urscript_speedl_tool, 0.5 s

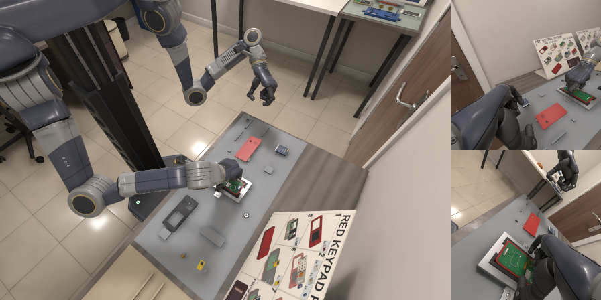R -6 714 365, 9 99 -6, 56 0 83, 31, tips 16 15 108, 16 80 109, 7 44 69, -10 41 62, -22 40 55. L 112 599 625, -25 85 -47, -67 20 71, 27, tips 16 -18 107, 16 -76 107, 6 -43 74, -10 -41 66, -21 -40 60. Base. Camera 736, -1 82 57, 100 2 0

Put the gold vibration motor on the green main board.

speedl(in_tool([-0.001, 0.002, -0.022, 0.00, 0.00, 0.00]), a=5) # right
rq_move(173) # right
set_thumb([0.000, 0.000, 0.000]) # right
set_index([0.000, -0.002, -0.002]) # right
set_middle([0.000, 0.000, 0.010]) # right
set_ring([0.000, 0.000, 0.007]) # right
set_little([-0.001, -0.002, 0.007]) # right
speedl(in_tool([0.000, 0.000, 0.000, 0.00, 0.00, 0.00]), a=5) # left
rq_move(182) # left
set_thumb([0.000, 0.000, 0.000]) # left
set_index([0.000, 0.000, 0.000]) # left
set_middle([0.000, 0.000, 0.000]) # left
set_ring([0.000, 0.000, 0.000]) # left
set_little([0.000, 0.000, 0.000]) # left
set_base([0.000, 0.000, 0.000])
